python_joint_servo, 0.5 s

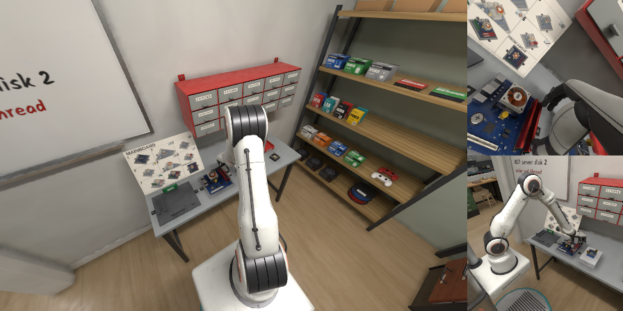R joints 22 36 115 -15 -12 2, 636 -204 64, 1 -16 -99, 100 -9 2, 82, tips 21 14 177, 34 118 178, 9 118 178, -14 57 94, -30 56 85. Torso joints 578. Base. Camera 11 113 881, 61 -37 -70, -52 -85 0
arm.servo_j([0.376, 0.631, 2.007, -0.256, -0.213, 0.040])
arm.gripper.move(0.082)
arm.move_thumb(0.021, 0.014, 0.177)
arm.move_index(0.034, 0.118, 0.178)
arm.move_middle(0.009, 0.118, 0.178)
arm.move_ring(-0.014, 0.057, 0.094)
arm.move_little(-0.030, 0.056, 0.085)
torso.move(0.578)
base.move(0.000, 0.000, 0.000)

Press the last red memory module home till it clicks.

arm.servo_j([0.378, 0.663, 2.004, -0.210, -0.239, 0.004])
arm.gripper.move(0.081)
arm.move_thumb(0.022, 0.016, 0.176)
torso.move(0.577)
